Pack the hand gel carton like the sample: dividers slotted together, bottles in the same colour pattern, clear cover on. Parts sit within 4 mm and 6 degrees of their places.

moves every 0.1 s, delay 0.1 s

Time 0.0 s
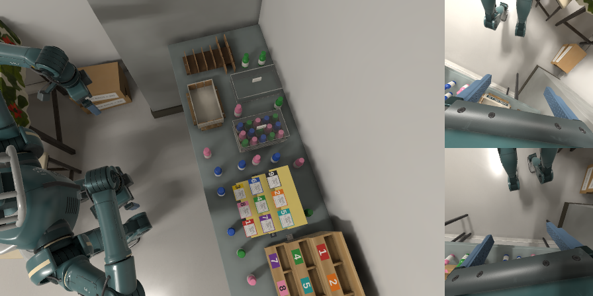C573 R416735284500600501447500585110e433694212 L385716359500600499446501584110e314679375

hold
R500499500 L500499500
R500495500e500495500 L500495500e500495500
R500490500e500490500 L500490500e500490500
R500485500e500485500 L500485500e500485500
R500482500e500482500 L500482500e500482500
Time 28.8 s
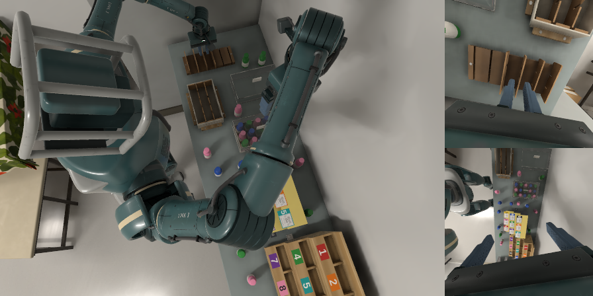C573 R530646324500600500584500554110e500610257 L473777443500600500403500474019e412679440

L499507498
L499511498
L499513498
L499517499e508504499
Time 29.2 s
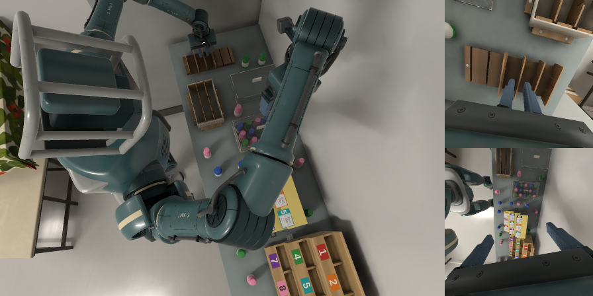C573 R530646324500600500584500554110e500610257 L473781442500600500403500474019e413681439

L500519500
L501515500
L500510500500501500481
L500505500
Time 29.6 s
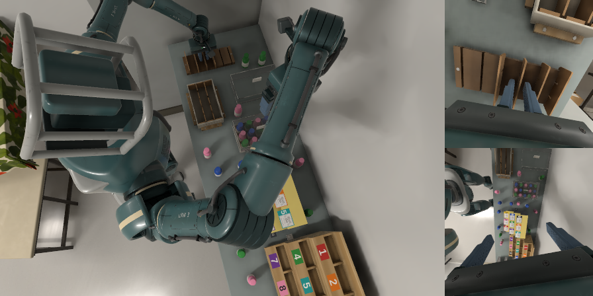C573 R530646324500600500584500554110e500611258 L473787442500600500403500474019e416683439

hold
hold
hold
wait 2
L500497500
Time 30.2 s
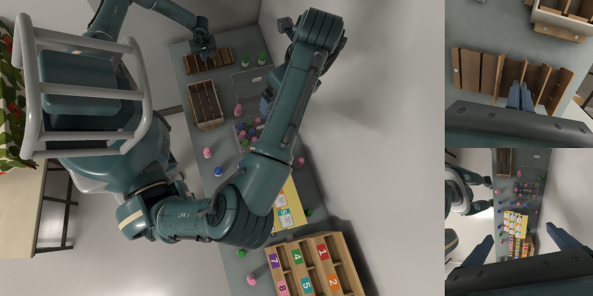C573 R530646324500600500584500554110e500611258 L473787442500600500403500475002e416683439

L500495500
L500491500
L500488499500501500500
L500481494500507500500
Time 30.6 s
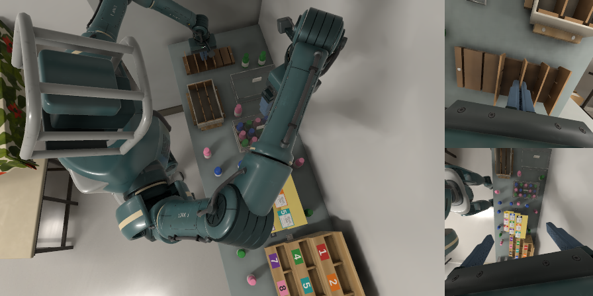C573 R530646324500600500584500554110e500611258 L473784442500600500403500475002e415682439

L499475487500514500500
L499476479500523500500
L498482472500531500500
L498489467500536500500
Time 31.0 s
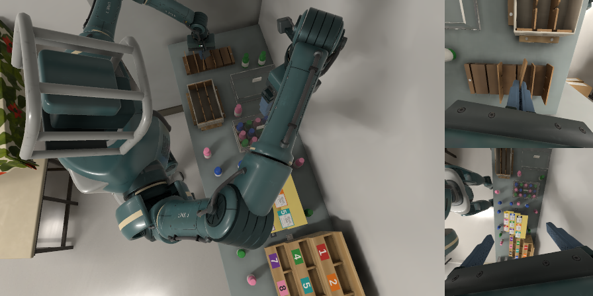C573 R530646324500600500584500554110e500611258 L472776435501600500400501499002e411678440

L499493465500538501500e504493500
L499497464500538501500e511495499
L499499464500538500500e508501499
L498501464500538500500e506508499
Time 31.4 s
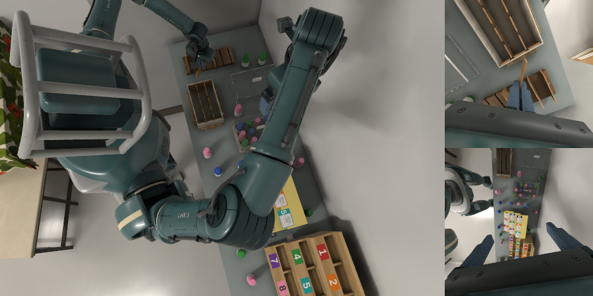C573 R530646324500600500584500554110e500610257 L472773421500600500414500552002e412676440

L498501466500537500500e508505499
L499502467500536500500
L498503469500533500500
L499504476500526500500
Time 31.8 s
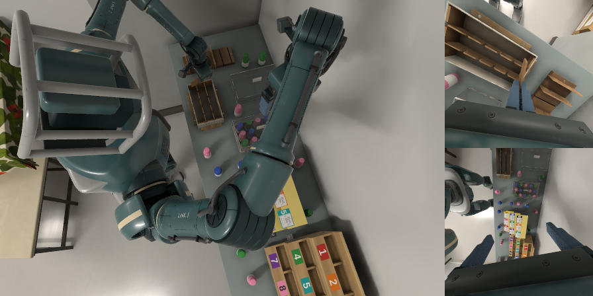C573 R530646324500600500584500554110e500610257 L471774405500600500457500590002e418678439

L499504483500518500500
L500505491500510500500
L500505496
hold
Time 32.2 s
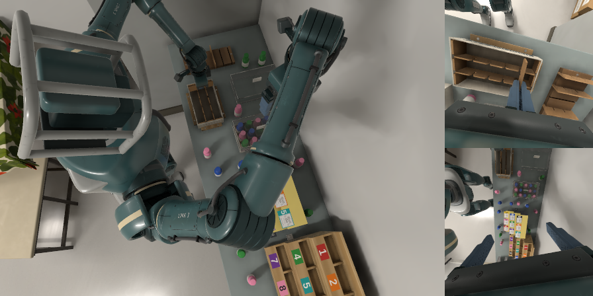C573 R530646324500600500584500554110e500610257 L471775400500600500474500597002e421679438

hold
hold
L500504500500500500500
L500508499
L500514499
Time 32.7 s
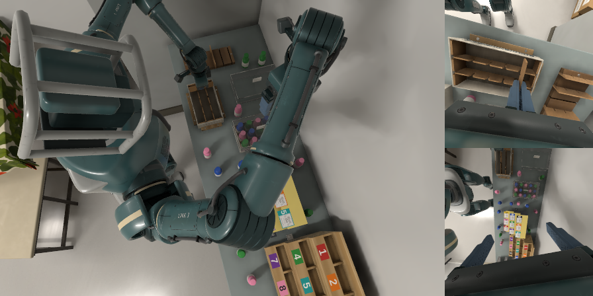C573 R530646324500600500584500554110e500610257 L471776400500600500474500596002e421680438

L500518499
L500523500
L500523500
L500518500
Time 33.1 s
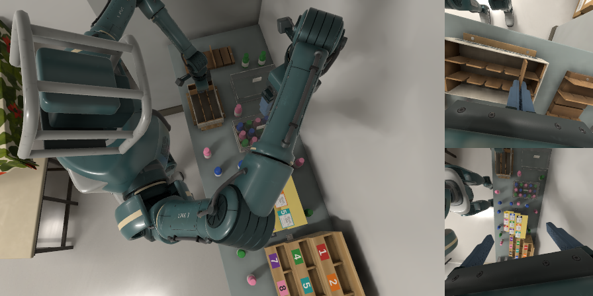C573 R530646324500600500584500554110e500610257 L471784400500600500474500597002e424684437

L500511500500500500511
hold
L500501500
hold
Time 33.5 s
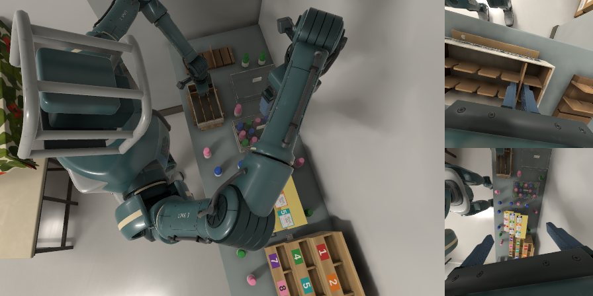C573 R530646324500600500584500554110e500610257 L471789400500600500474500597013e426687436

hold
L500493500
L500486500
L499475503500497500500e490485505
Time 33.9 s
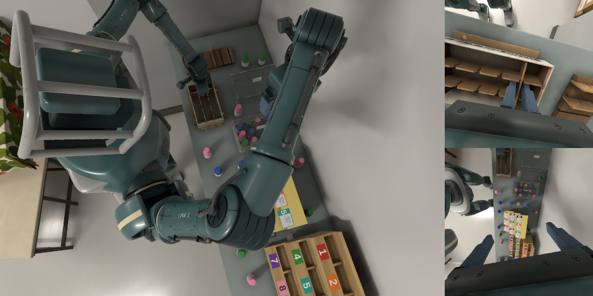C573 R530646324500600500584500554110e500610257 L471787400500600500474500597013e425686436

L498469508500492500500e486480506
L497472517500482500500
L495481525500472500506
L494490530500465500500
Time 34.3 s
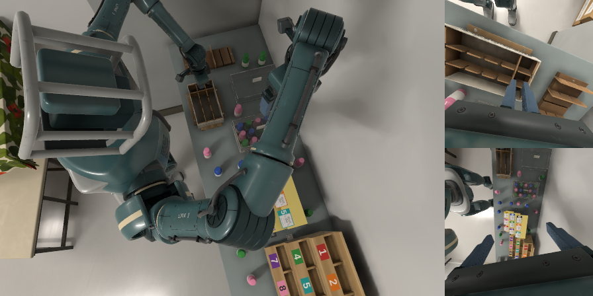C573 R530646324500600500584500554110e500610257 L470776405500600500457500590014e420680439

L493495534500462500500
L493498535500460500500
L493500535500460500500
L493500535500460500500
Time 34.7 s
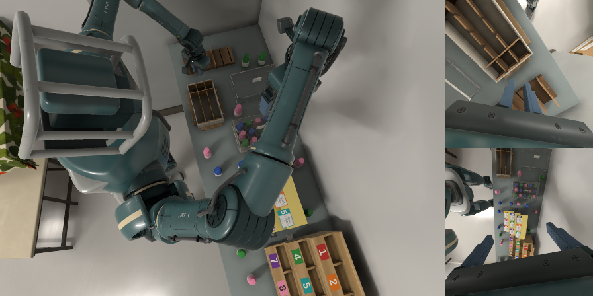C573 R530646324500600500584500554110e500610257 L467774418500600500416500554019e409679440

L493501535500460500500e487499500
L494501534500461500500e489498500
L494502532500464500500e492498500
L495503526500471500500
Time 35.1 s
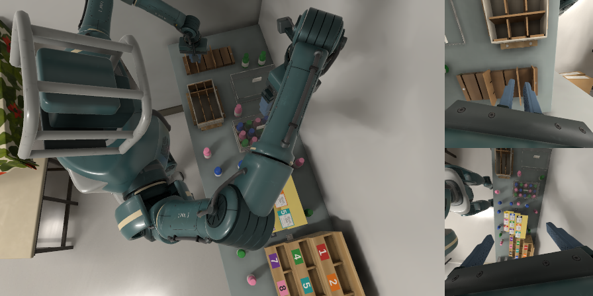C573 R530646324500600500584500554110e500610257 L464775433500600500400500500019e403679440

L497504519500479500500
L498505510500489500500
L500505503500496500500
hold
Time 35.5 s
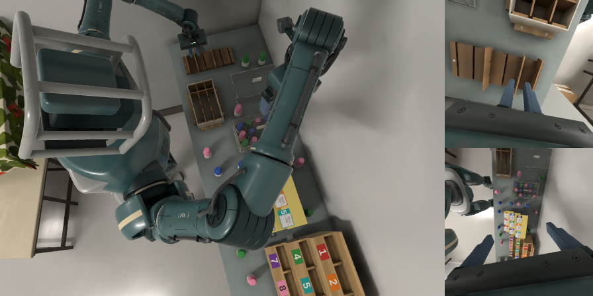C573 R530646324500600500584500554110e500610257 L463776440500600500403500474019e401679440

hold
L500500500
hold
L500501500
L499504500
L499507499500501500500
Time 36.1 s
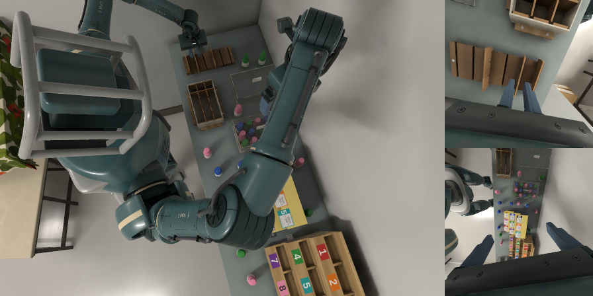C573 R530646324500600500584500554110e500610257 L463777440500600500403500474019e402679440

L499510499
L500513500
L500517500
L500519500
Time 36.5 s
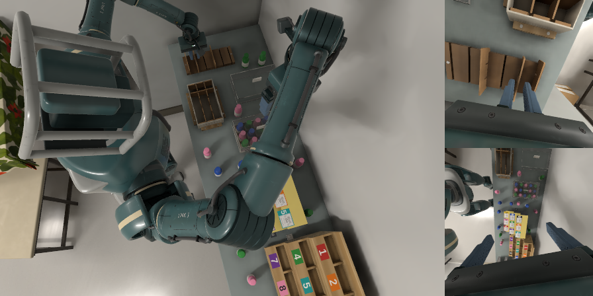C573 R530646324500600500584500554110e500610257 L463782439500600500403500475019e404681440

L500515500
L500510500500500499481
L501505500
L500502500
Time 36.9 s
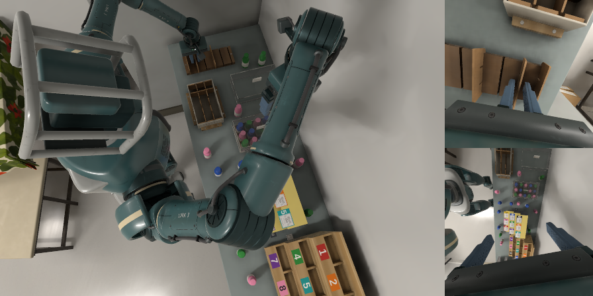C573 R530646324500600500584500554110e500610257 L463787439500600500403500475010e406684440

hold
hold
L500497500
L500495500
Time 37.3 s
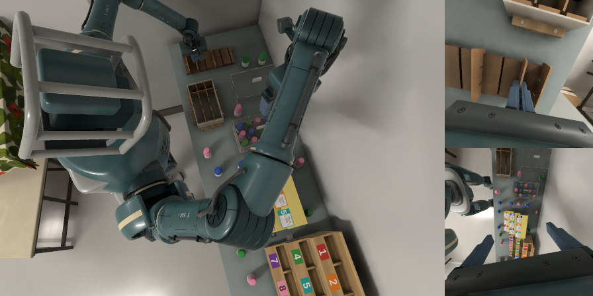C573 R530646324500600500584500554110e500610257 L463787439501600500403500475002e406684440

L500492500
L500488499500502501500
L502481493500507500500
L503475485500514500500
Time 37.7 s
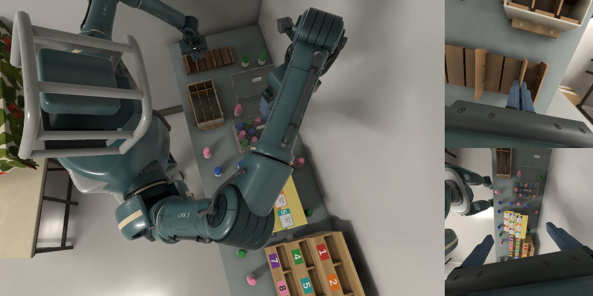C573 R530646324500600500584500554110e500610257 L463783439500600500403500477002e405682440

L505477474500524500500
L507482466500532500500e505491501
L509489461500536500500e514495500
L509493460501537501500
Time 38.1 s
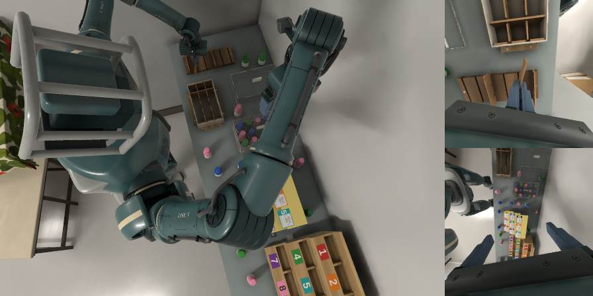C573 R530646324500600500584500554110e500610257 L466775427501600500401501513002e403679440

L509497458500538501500
L508500458500538500500
L508501458500538500500
L509501459500538500500e530501496
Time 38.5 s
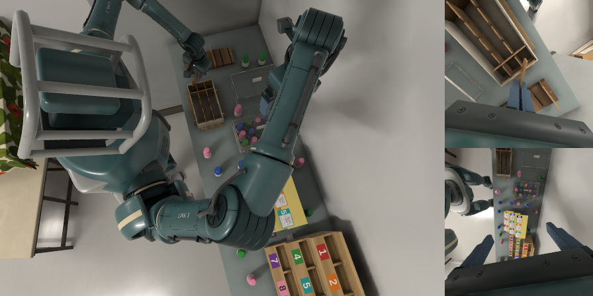C573 R530646324500600500584500554110e500610257 L469773410500600500423500563002e412679440

L509501461499536500500e531498495
L508502465499533500500
L506503473500525500500
L504505480500518500500
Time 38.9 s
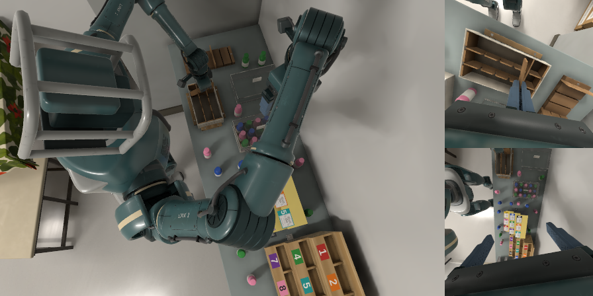C573 R530646324500600500584500554110e500610257 L473774395500600500463500593002e424679438

L502505490500510500500
L501505496
hold
hold
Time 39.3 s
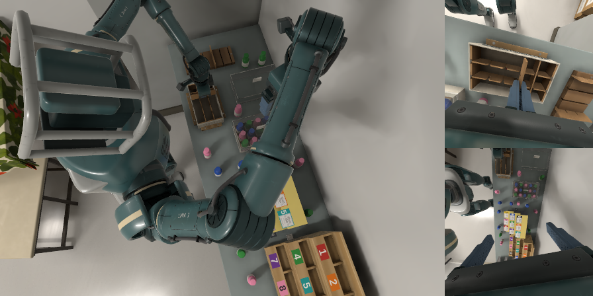C573 R530646324500600500584500554110e500610257 L473776391500600500475500597002e429680436

hold
L500504501
L501508501500499500500
L501514500
L501518499
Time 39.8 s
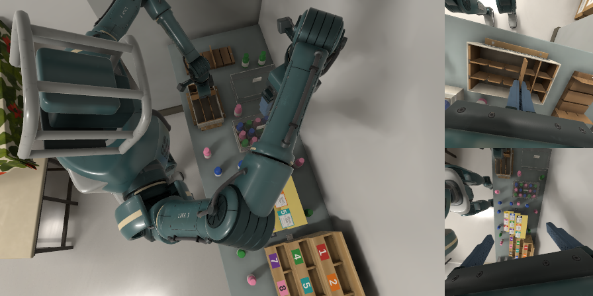C573 R530646324500600500584500554110e500610257 L474778391500600500474500597002e430681436

L500522500
L499522500
L500517500
L500511500500500500511
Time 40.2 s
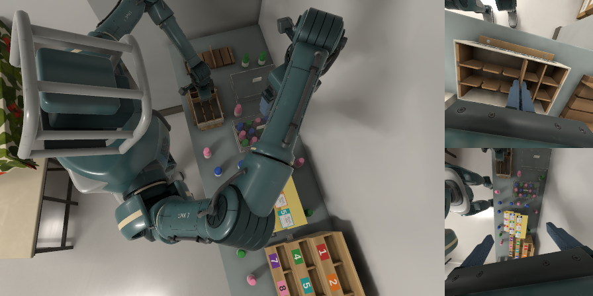C573 R530646324500600500584500554110e500610257 L474786391500600500474500596002e432686434

L500505500
hold
hold
L500499500
L500493500
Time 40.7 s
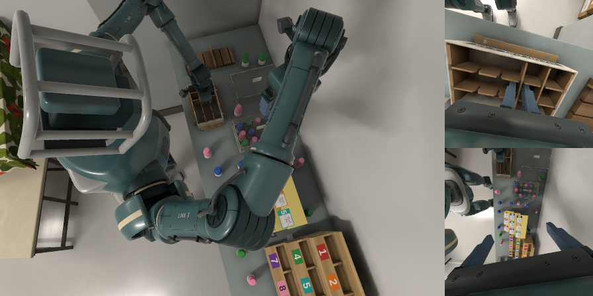C573 R530646324500600500584500554110e500610257 L474789391500600500474500596013e433688434

L500485501500499500500
L501473503500497500500
L501465508500494500500
L503470518500485500500
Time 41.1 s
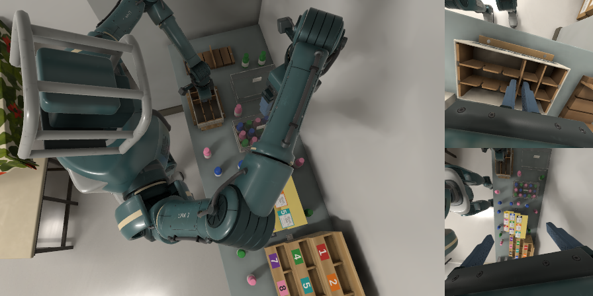C573 R530646324500600500584500554110e500610257 L474783392500600500472500596013e431685435

L504481530500475500506e481486507
L506493540500467500500
L508498546500462500500
L508500549500459500500
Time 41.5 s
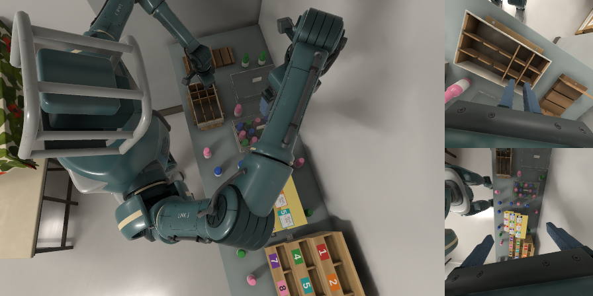C573 R530646324500600500584500554110e500610257 L476774403500600500443500582019e423679438

L508500548500459500500
L507501548500459500500
L508501549500459500500
L508501547500461500500e499499500
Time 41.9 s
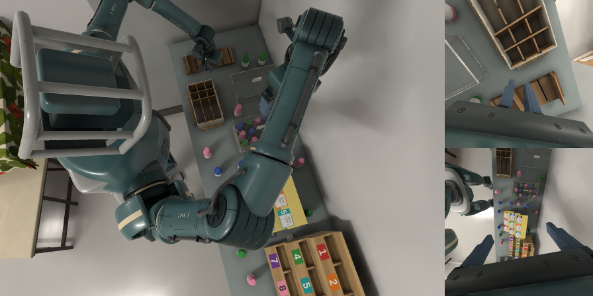C573 R530646324500600500584500554110e500610257 L479774425500600500404500529019e417680439

L507501545500463500500
L506503536500470500500
L504505526500478500500
L503505514500488500500
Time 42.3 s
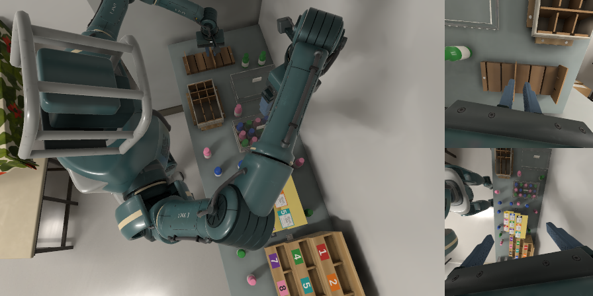C573 R530646324500600500584500554110e500610257 L482775441500600500401500485019e418681439

L502505505
L500503500501499500500
hold
L500500500500500499500
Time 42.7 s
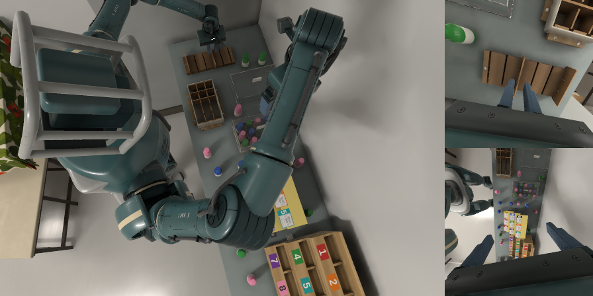C573 R530646324500600500584500554110e500610257 L482777445500600500403500474019e420682438

hold
hold
L500503500
L500507501500501500500
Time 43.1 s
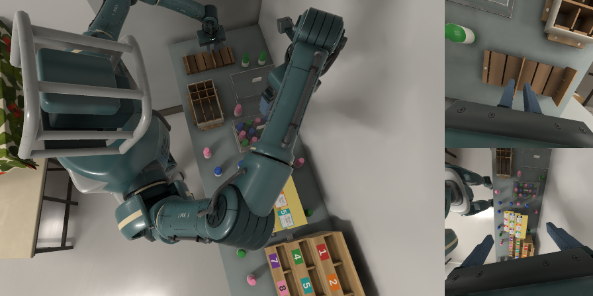C573 R530646324500600500584500554110e500610257 L482777445500600500404500474019e419682438

L500511501
L501513500
L501517500
L500519500
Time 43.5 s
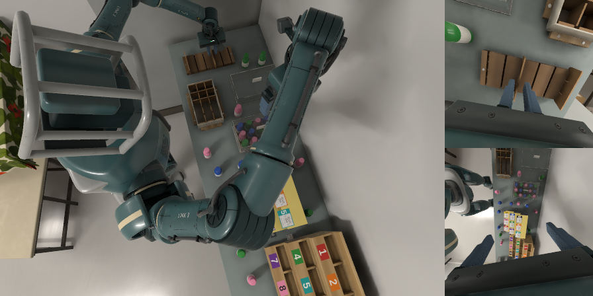C573 R530646324500600500584500554110e500610257 L482781445500600500403500474019e421684438

L500516500
L500510500500500500481
hold
L500501500
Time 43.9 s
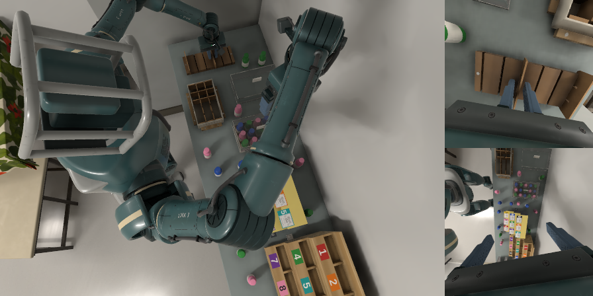C573 R530646324500600500584500554110e500610257 L482787445500600500403500475011e423688437

hold
hold
L500498500
L500495500
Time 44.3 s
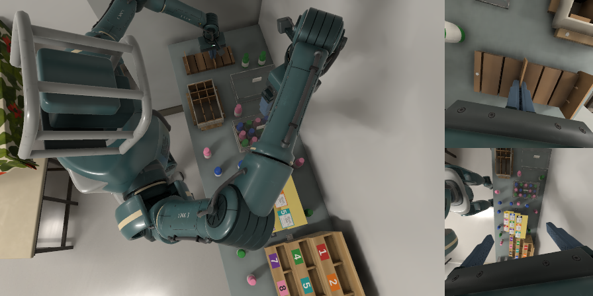C573 R530646324500600500584500554110e500610257 L483787445500600500403500475002e423688437

L500491500
L499488498500501500500
L499481492500506500500
L498475483500513500500
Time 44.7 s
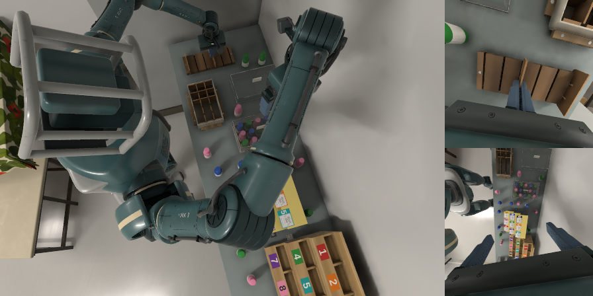C573 R530646324500600500584500554110e500610257 L482783444500600500403500476002e422686437

L496476468500523500500e493485503
Re499499500 L495481455501532500500e495486502
L495488448501537500500
L494495447500538501500
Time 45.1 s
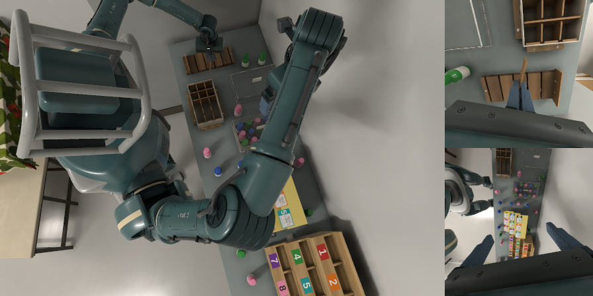C573 R530646324500600500584500554110e500609257 L481774430501600501401501512002e418680439

L495498447500538501500
L495500446500538501500
L495501447500538500500
L494501447499538500500e523500494
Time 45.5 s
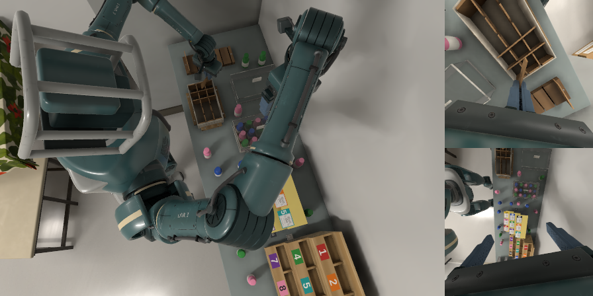C573 R530646324500600500584500554110e500610257 L478773405500600501427500568002e424680438

L494502449499536500500e527499492
L496502454500533500500e528503490
L497503463500526500500e525503490
L497505474500518500500e518505492
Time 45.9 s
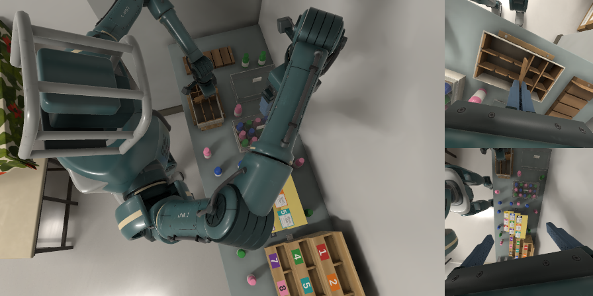C573 R530646324500600500584500554110e500610257 L477774387500600500462500593002e432680435

L499505486500509500500
L499505495
L501503500500500500500
hold
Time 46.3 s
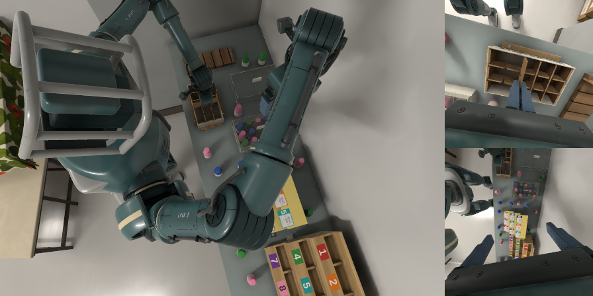C573 R530646324500600500584500554110e500610257 L476776382500600500473500596002e437682433

hold
hold
L500503501
L501508502
L501514502
